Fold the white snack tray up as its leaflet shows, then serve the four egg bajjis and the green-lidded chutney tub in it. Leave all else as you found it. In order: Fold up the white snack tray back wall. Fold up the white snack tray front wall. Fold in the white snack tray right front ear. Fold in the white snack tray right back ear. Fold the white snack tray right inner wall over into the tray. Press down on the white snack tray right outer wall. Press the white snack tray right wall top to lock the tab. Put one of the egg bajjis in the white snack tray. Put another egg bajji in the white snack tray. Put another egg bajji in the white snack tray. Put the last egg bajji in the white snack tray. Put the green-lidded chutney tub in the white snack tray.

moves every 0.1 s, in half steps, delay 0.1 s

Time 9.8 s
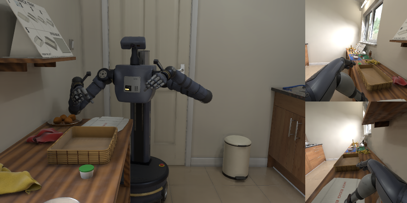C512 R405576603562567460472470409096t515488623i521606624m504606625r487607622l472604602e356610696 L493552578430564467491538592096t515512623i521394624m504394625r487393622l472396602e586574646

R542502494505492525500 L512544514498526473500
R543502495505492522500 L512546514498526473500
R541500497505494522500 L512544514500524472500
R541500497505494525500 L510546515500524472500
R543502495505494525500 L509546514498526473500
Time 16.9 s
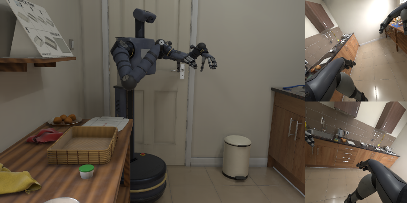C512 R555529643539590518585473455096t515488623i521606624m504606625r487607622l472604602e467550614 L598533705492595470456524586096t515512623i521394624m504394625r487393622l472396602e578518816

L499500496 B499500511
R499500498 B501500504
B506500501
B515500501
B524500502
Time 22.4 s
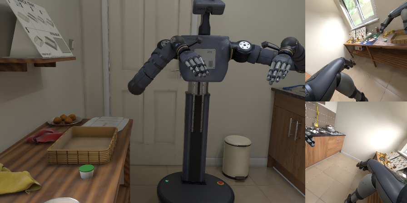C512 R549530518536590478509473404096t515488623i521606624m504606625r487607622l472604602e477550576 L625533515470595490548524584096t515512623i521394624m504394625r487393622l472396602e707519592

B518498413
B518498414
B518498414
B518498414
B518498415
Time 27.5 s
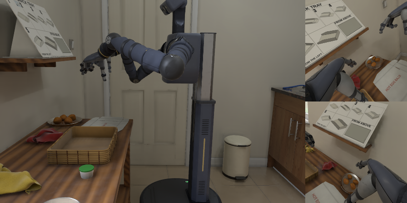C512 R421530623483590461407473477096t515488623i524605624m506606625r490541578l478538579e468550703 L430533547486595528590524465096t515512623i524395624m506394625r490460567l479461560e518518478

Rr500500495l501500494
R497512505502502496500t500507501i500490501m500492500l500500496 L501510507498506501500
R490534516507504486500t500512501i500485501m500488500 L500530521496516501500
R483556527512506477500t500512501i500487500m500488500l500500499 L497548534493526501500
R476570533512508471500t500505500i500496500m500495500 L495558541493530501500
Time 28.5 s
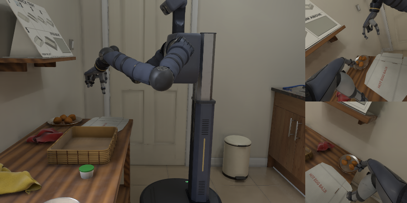C512 R415553634511596476401508485066t515507625i524586625m506590625r490540566l479539559e471551705 L429552561494597522571520433096t515512623i524395624m506394625r490460567l479461560e508531484

R476576536515510472500r500500501l500500501 L499560543491532502500
R477578535517510470500 L499560543490532501500
R477580532516510469500 L499560543491532502500
R480582529514510470500 L498564538491532502500
R484580524515508472500 L500566534491532502500
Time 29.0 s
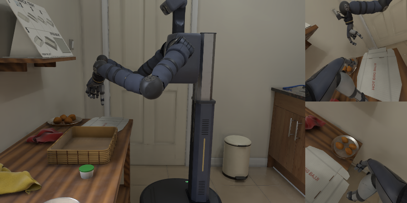C512 R410575644538592487407538498069t515505625i524589625m506589625r490540566l479539560e469551702 L429569572498599515547514413096t515512623i524395624m506394625r490460567l479461560e499540493

R487574519515508474500 L500566528490534501500
R490564513512506480500 L501566526490534501500
R492546509508506485500 L498566523491532502500
R497520505 L498568520491532502500
L501566517491530502500
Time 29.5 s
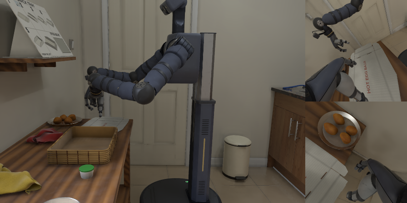C512 R407593649557582493419557509069t515505625i524589625m506589625r490540566l479539560e466551695 L429588579500600506517506402096t515512623i524395624m506394625r490460567l479461560e491547503

L503556513494526502500
L502540509496518501500
L500520503497508500500
L500504500498502501500
hold
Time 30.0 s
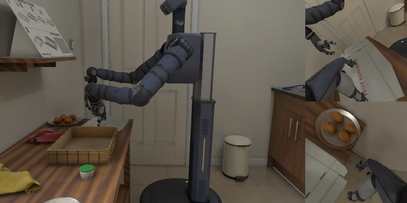C512 R407593649557582493419557510069t515505625i524589625m506589625r490540566l479539560e466551695 L429601582500600501497501400096t515512623i524395624m506394625r490460567l479461560e487551510

hold
L498518501
L497536500
L498538501
L498528501
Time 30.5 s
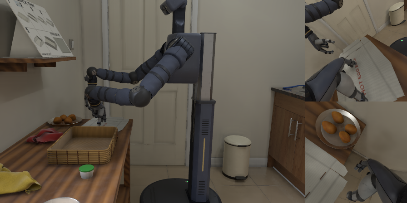C512 R407593649557582493419557510069t515505625i524589625m506589625r490540566l479539560e466551695 L429605582500600501497501400096t515512623i524395624m506394625r490460567l479461560e488552511

L500522500
L501518504
L503514526
L507512552e484506524
L509512570m500496501
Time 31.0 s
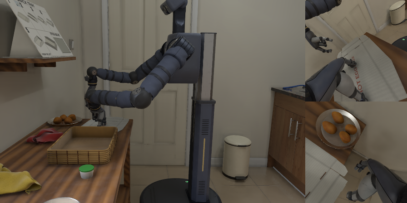C512 R407593649557582493418557510069t515505625i524589625m506589625r490540566l479539560e466551695 L429609584499600502497502400096t515513623i524395624m506397625r490460567l479461560e488554513

L510512575
L512512576m500494501
L511512572m501493501
L510514559t500498501m501493500
L508514543m501493500
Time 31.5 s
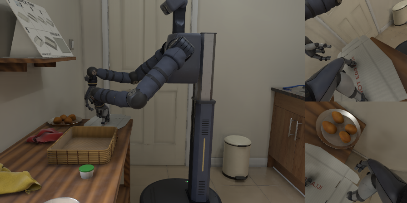C512 R407593649557582493419557510069t515505625i524589625m506589625r490540566l479539560e466551695 L431609603499600503498503400096t515513623i524395624m506396625r490460567l479461560e483557523

L505520522
L504524507m500493500
Lm500492500
hold
L503524500
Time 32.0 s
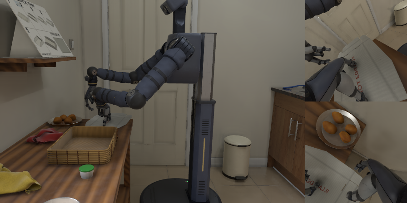C512 R407593649557582493418557510069t515505625i524589625m506589625r490540566l479539560e466551695 L431609609498600504498503400096t515512623i524395624m507395625r490460567l479461560e482558526

Lm499491499
R498506501
R497524505 L504522499m499491499
R496544508 L503518500t501499500
R500550506 Lm500496500
R504548505 Lm500497501
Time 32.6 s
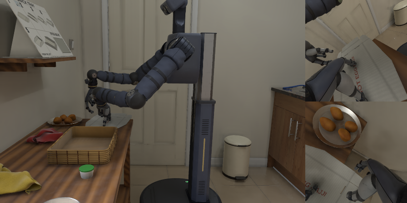C512 R407599650557582493419557510069t515505625i524589625m506589625r490540566l479539560e467552695 L431609609499600502498502400096t515513623i524395624m506390624r490460567l479461560e481558526

R505540503 Lt501498501m500498501
R510532502 Lm500499501
R517520499 Lt501498500m500500501
R522508498
R514488498 Lt501498500m500501501
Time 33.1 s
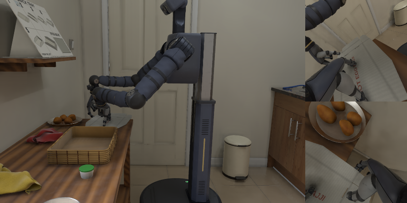C512 R411607650557582493419557510069t515505625i524589625m506589625r490540566l479539560e470556695 L431609609499600503497503400096t515513622i524395624m506390625r490460567l479461560e481558526

R506468500500500503500 L503518497t501500500m500502501
R516462500502500512500 Lt500503499
R530466498502500522500i500497500e528504542 Lt500504499m499503501
R543474495503500529500i500496500m501499500
R550482494503500531500i500495501 Lt500502499m499504502
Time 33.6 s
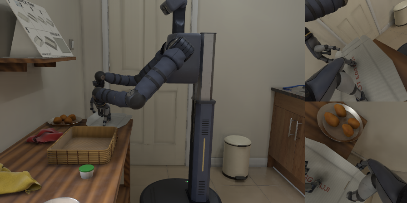C512 R416600650547588495412547510072t515504625i524592625m506591625r490540566l479539560e474557701 L431609609499600503497503400096t515514622i524395624m507391625r490460567l479461560e481558526

R552492493503500531500i499495501m501497500 Lt500501499
R552504493504498530500i499494501m500496500 Lm499505502
R549516493503498529500i499494500m500495500
R546524493501500526500i500494500 Lm499506502
R537528495501500520500i500494500m500496499
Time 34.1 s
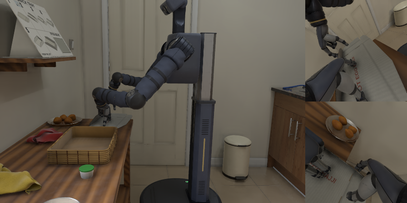C512 R428600649518598498402518511071t515504624i524590625m507591626r490540566l479539560e488561712 L431609609499600504497504400096t515515621i524395624m507391625r490460567l479461560e482558526

R529524497502500512500m500496499 Lm499507502
R520496499501500507500
R519470497502500506500m499495500
R523460496503500513500m499495500 Lm499508502
R533466496503500519500i500501500m500499500
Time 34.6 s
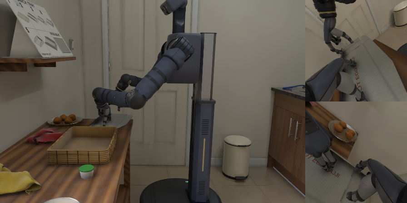C512 R435598648506600499401506511067t515504624i524586625m506587625r490540566l479539560e495563715 L431609609499600504497504400096t515516620i524395624m507391625r490460567l479461560e482558526

R544484497503500526500i500503500m500502500 Lm499509502
R551498496504500530500i500504500e543506517
R556504492504500533500m500502501e548508514
R556506492504500533500e553510510 Lm499509503
R559506492504500533500m500501500e555512506 Lm499510503
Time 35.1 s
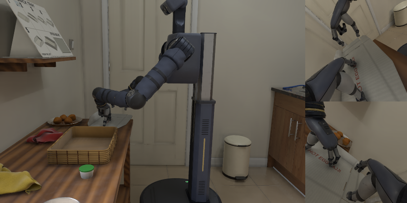C512 R447595646478598503403478511070t515504625i524589625m506589625r490540566l479539560e504564719 L431609610499600504497504400096t515516620i524395624m506392625r490460567l479461560e482558526

R557508494504500533500
R552514493504500533500
R543522495503500531500
R527534495501500520500 Lm499511502
R512546498501500510500
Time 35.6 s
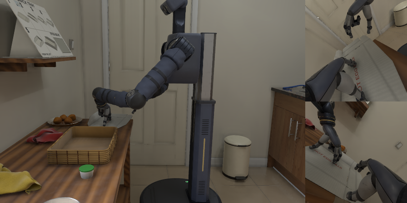C512 R460598645451587505414450510070t515504625i524589625m506590625r490540566l479539560e519567720 L431609610499600504497504400096t515516620i524395624m506392625r490460567l479461560e482558526

R497550500501500504500
R490544501503500503500e495502494 Lm499511502
R480530501501500502500e486500496
R473512502 Lm499512502
R481488503
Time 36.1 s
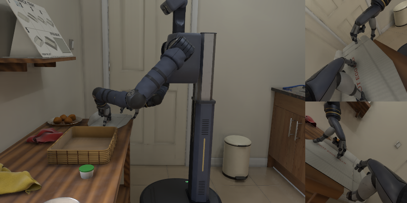C512 R458608645447585506416447509070t515504625i524589625m506590625r490540566l479539560e520568719 L431609610499600504497504400096t515516620i524395624m506393625r490460567l479461560e482558527

R488466502499500498500
R479462500498500491500t500503500
R465466498499500483500
R455470499499500477500t500506500
R450478500497500474500t500508501 Lm501511503
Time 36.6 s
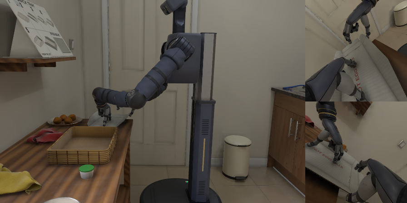C512 R453601645455589505412454510075t514499624i524589625m506590625r490540566l479539560e516567719 L431609610499600504497504400096t515516620i524395624m505394625r490460567l479461560e482558527

R449488501497500474500t501508501 Lm502510503
R447498502498500476500t502509501e452492496
R447510502496500477500e455490496 Lt500498502
R450520503498500478500t503510501 Lt500497503m503509502
R460524505499500483500 Lt500497502
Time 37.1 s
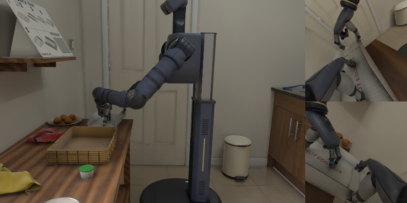C512 R441600646476597503404476511072t513502624i524589625m506590625r490540566l479539560e505565718 L431609609499600504498504400096t515516621i524395624m505395626r490460567l479461560e482558526

R471524503498500488500t504508500 Lt500496502m503508502
R483516501t504508500 Lt500495502
hold
Rt504509501 Lt500494502
Lm503508501
R497504500t504510501 Lt500494502
R513492497
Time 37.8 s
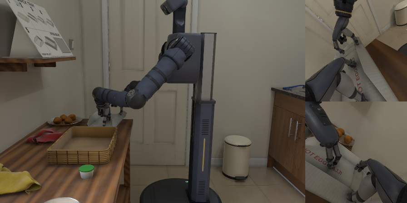C512 R437603646483599502402483511072t514503624i524589625m506590625r490540566l479539560e502564717 L431609609498600504498504400096t515514622i524395624m506394626r490460567l479461560e482558526

R533482496
R547490497500502500500t503507500 Lt500494502
R551506502499502496500t502503500 Lm503508502
R539516522499500493500t501500500e520486527 Lt500493502
R523518543500500487500t499497500e516468544
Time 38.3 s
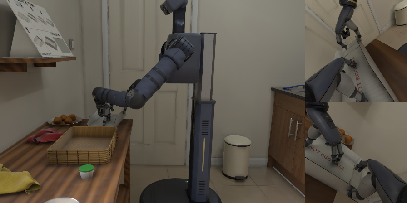C512 R446601646484599501402484512062t518512625i524589625m506590625r490540566l479539560e506565719 L431609609499600503498503400096t515513623i524395624m506394625r490460567l479461560e481558526

R508512556500500487500t497494500e514456551
R498504557498500488500t497494500e510454549
R478502539498500486500t498495500
R456500516499500483500 Lm502509502
R446498498
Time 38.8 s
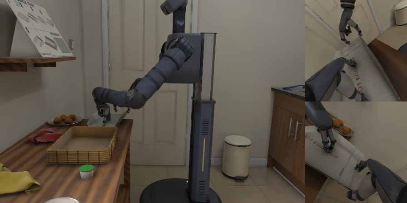C512 R448603658495600500401495511069t515505625i524589625m506590625r490540566l479539560e508555730 L431609609498600503498503400096t515512623i524395624m507394625r490460567l479461560e481558526

R449496486
R455496475t500500499
R460498465t500501499
R471498456
R483498452
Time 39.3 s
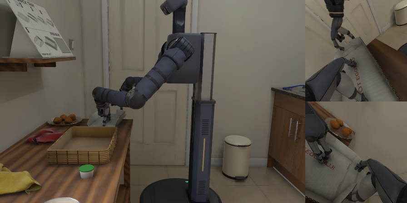C512 R436603654500600500401500512071t515504624i524589625m506590625r490540566l479539560e499559722 L431609609498600503498503400096t515512623i524395624m507394625r490460567l479461560e481558526

R492500457e476516465
R501502470
R502502506
R503500541499498498500t500500501
R505496559499494498500 Lm501509502
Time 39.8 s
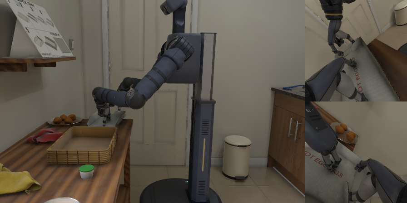C512 R434602646500600500401499512070t515505624i524589625m506590625r490540566l479539560e495562716 L431609609499600503498503400096t515512623i524395624m507393625r490460567l479461560e481558526

R506488557500490500500
R495476544500482500500
R479468534500472500500
R465468527500466500500
R457474526500466500500
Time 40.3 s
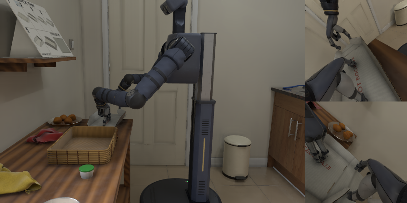C512 R433597659500600500400500497070t515505625i524589625m506590625r490540566l479539560e499551730 L431609609499600503498503400096t515512623i524395624m506394625r490460567l479461560e481558526

R449486527499468498500
R445498525499468498500
R455516522500472500500
R470534517498476501500 Lm501508502
R489548509498480501500
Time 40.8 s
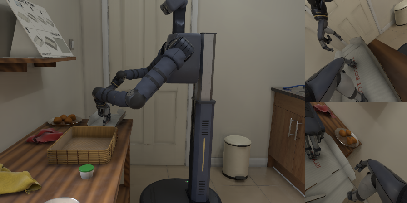C512 R421595666500600500405500467070t515505625i524589625m506590625r490540566l479539560e496542735 L431609609499600503498503400096t515512623i524395624m506394625r490460567l479461560e481558526

R504548505500484500500
R524530506500480500500
R543520508500472497500i502494501 Lm502508502
R552514500503466495500i502489502
R553518492504466492500i502485502 Lt501494501
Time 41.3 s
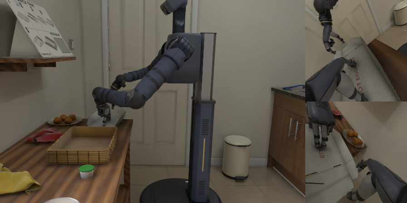C512 R422601668496600499414496449076t515505625i521600623m506590625r490540566l479539560e499539738 L431609609499600503498503400096t515512623i524395624m506394625r490460567l479461560e481558526

R547520479504466492500i503484502
R526500465502466496500i503492500
R512496456502468496500i503497500 Lm501507502
R500496450502470499500i502500500e465508480
R490500456500472500500i500502500 Lt501496501
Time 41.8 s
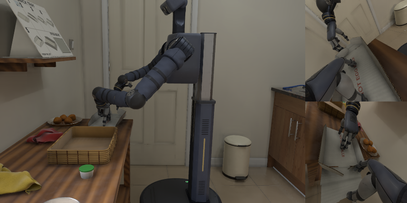C512 R432602662500600500433500426066t515505625i525582625m506590625r490540566l479539560e498537739 L431609609499600503498503400096t515511623i524395624m507394625r490460567l479461560e481558526

R484502472500476500500t500502500i499495500m500496500
R490502506499476498500t500510500i498496500m500490500 Lt500497500
R495502541499472498500i498494500m500495500r500500499l500500499
R490502563500470500500t502526496i498487498m500488498r500500497l501500497 Lm501507501
R486504564498470501500t504541488i498479495m500480494
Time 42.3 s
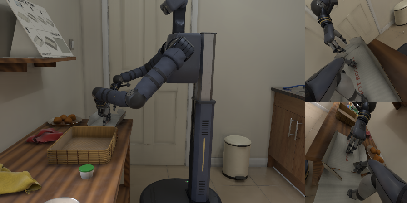C512 R430602659500600500454500411053t515512625i524579626m506582625r490540566l478539559e493536736 L431609609499600503498503400096t515511623i524395624m507394625r490460567l479461560e481558526

R493504550488474502500t500496500i501505500m500499500r500500501l500500501
R507504533477480504500l500500502 Lt501497501m501507502
R518502524474484506500
R522502520471486506500
R524504519470486507500m500501501 Lm500506502
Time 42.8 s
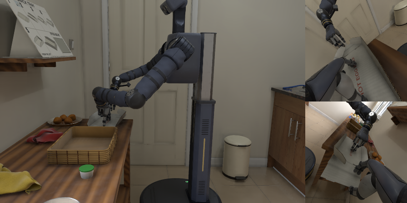C512 R430603671498599486475486404047t515517624i524579625m506578625r490540566l479539559e498534740 L431609609499600503498503400096t515511622i524395624m507394625r490460567l479461560e481558527

R524506519470486507500
R524506519471486506500
R521504516473486505500
R512504508481492503500 Lm501505502
R504502502
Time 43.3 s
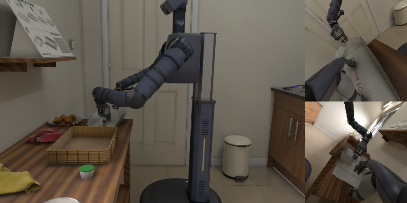C512 R437603675495591459488459410050t515514624i524580625m506579626r490540566l479539559e506537741 L431609609499600503497503400096t515511623i524395624m506394625r490460567l479461560e481558527

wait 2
Lm501505501
hold
R497502500
R496502501
hold
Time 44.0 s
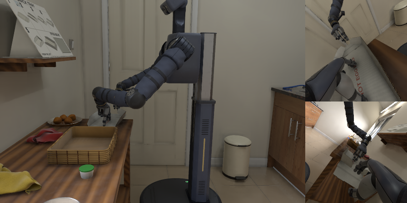C512 R438603675495590457489456411050t515514624i524580625m506579626r490540566l479539559e506538741 L431609609499600503498503400096t515511623i524395624m506394625r490460567l479461560e481558527

R497502500 Lm501504502
hold
hold
hold
Lm501504501
hold
hold
L505520496
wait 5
Lt502497501
hold
hold
hold
Lm501503502
hold
hold
hold
hold
Lt501498500m500503501
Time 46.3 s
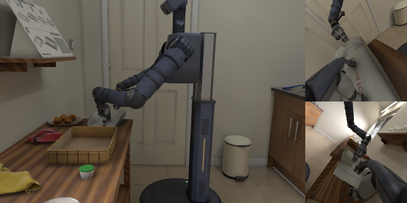C512 R437603675495590457489456411050t515514624i524580625m506579626r490540566l479539559e506538740 L431609609499600503497503400096t515510623i524395624m506394625r490460567l479461560e481558526

hold
hold
Lt502497501
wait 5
Lm501503502
R497508497498498501500
R494526487493498501500
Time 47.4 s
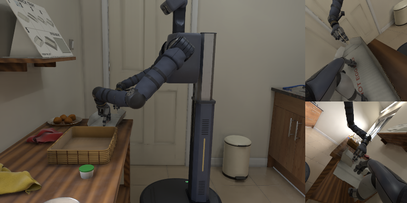C512 R437603675495590457489456411050t515514624i524580625m506579626r490540566l479539559e506538740 L431609609499600503497503400096t515510623i524395624m506394625r490460567l479461560e481558527

R492542475490498501500 Lt502498500
R491540468490500501500e487536475
R492528465 Lt502497501
R493516467498500501500
R496506470504500499500 Lm501502501
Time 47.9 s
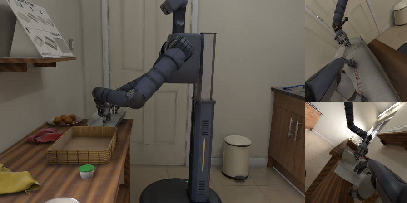C512 R436611668495587450491450414050t515514624i524580625m506579626r490540566l479539559e503546735 L431609609499600503497503400096t515510623i524395624m506394626r490460567l479461560e481558526

R498498478519500497500
R497492490531500497500t500501500i500499500m500499500
R498488494536500496500
R498488494536500496500 Lt502498500
R498488491536500496500t500510499i499496500m500495499r500500499l500500499
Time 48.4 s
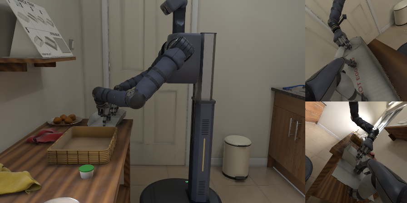C512 R436611664497595468490468406050t515514624i524579625m506579626r490540566l479539559e499542736 L431609609499600503498503400096t515510623i524395624m506394625r490460567l479461560e481558526

R498490491536500496500t501518497i499492499m500491498r500500497l500500497
R497490490537500495500t501523496i499491499m500490497l501500497 Lm500502501
R497492487537500495500r500500497e458482488
R497494484537500495500t501516497i500492499m500492499r500500497l501501498
R497494484539498496500t501511498i500492499m500493500l500501498
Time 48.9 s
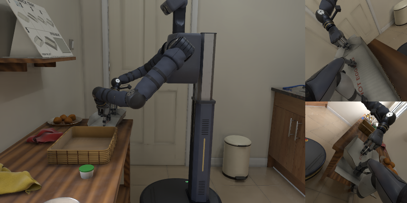C512 R435608663500600502489502401023t516531622i523570624m506569623r490540563l479539556e491535736 L431609609499600503497503400096t515510622i524395624m506394625r490460567l479461560e481558526

R497496484539498496500t501509498i500492499m500493500r500500497l500500498
R496498483536500496500t500508498i500493499m500494499r500500497l500500498
R497500481533500496500t500507498i500495499m500494499r500501497l500501498
R496500483529500497500t501508498i500496500m499494499l500501498
R495502488t501510497i499496500m499494499 Lm501502501
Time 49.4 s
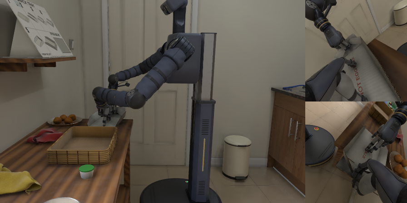C512 R435606661503594535490535407005t516539621i523559623m507561623r491540557l479540553e480536728 L431609609499600503497503400096t515510622i524395624m506394625r490460567l479461560e481558526

R495504494500500497500m499494499r499502500l500501499
R496500498483500499500t501510496i500496499m499493498
R497496503473502499500t502510496i500496499m499493498r499502500
R498496510469502500500t501510497i500495499
R499498511469500503500t501511496m500497499r500501500
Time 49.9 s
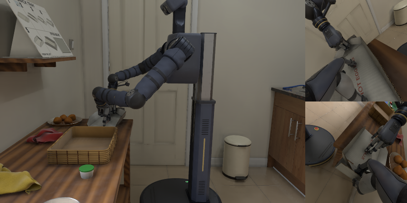C512 R435605660503595530490530405000t516542621i523556623m506556622r490542556l478542551e480536729 L431609609499600502497502400096t515511622i524395624m506394625r490460567l479461560e481558526

R498498510471500503500i499494498m500496499
R497498505477500501500t501512496i499493498m500495499
R497498503487500500500
R496496498493500501500t501513495m500494498
R496488495500500500500i498492497m500493498
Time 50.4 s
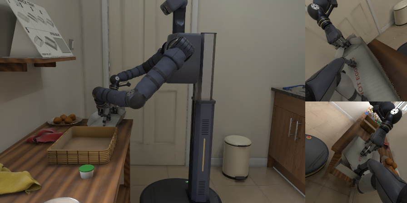C512 R435604661501600508490508401000t516543622i523556624m506556624r490543556l478542551e488535734 L431609609499600502498502400096t516510622i524395624m506394625r490460567l479461560e481558526

R498480491504500499500t501514494i498491497
R497476484507500499500
R495476478509500498500 Lt501498500
R495474473512500498500
R496478470514500498500
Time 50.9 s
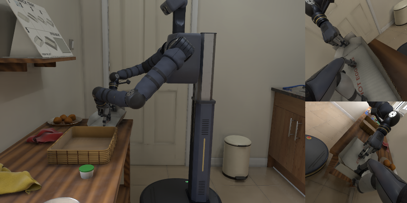C512 R435599658501599512490512401000t516543622i523555625m507555624r490543556l478542551e485534733 L431609609499600502497502400096t516510622i524395624m506393625r490460567l479461560e481558526

R494484468517500499500e461496472
R494486468517500499500 Lm501503502
R495490473514500498500
R495494478509502498500
Rt501515494i499490496m499492496
